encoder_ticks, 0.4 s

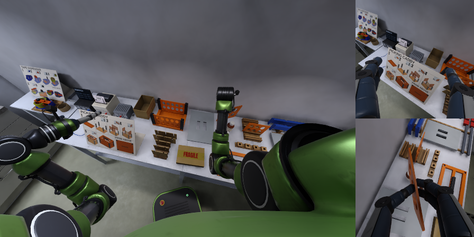R joints 18 15 118 -15 -90 144, 513 -477 300, -14 -55 -82, -99 5 13, 0, tips 0 -6 143, 12 8 146, -12 8 146. L joints 36 15 140 71 -108 86, 524 332 466, 84 0 -54, 0 -100 0, 126, tips 0 75 145, 12 -74 147, -12 -74 147. Torso joints 753. Base. Camera 105 -18 899, 57 -14 -81, -24 -97 0
2257,2216,3385,1876,1025,3689,0,0,-6,143,12,8,146,-12,8,146,2455,2217,3643,2857,819,3026,126,0,75,145,12,-74,147,-12,-74,147,753,0,0,2048

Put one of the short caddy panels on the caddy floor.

2109,2235,3359,1871,1028,3697,0,0,23,124,12,-19,131,-12,-18,130,2456,2217,3643,2858,819,3026,126,0,75,145,12,-74,147,-12,-74,147,753,0,0,2048
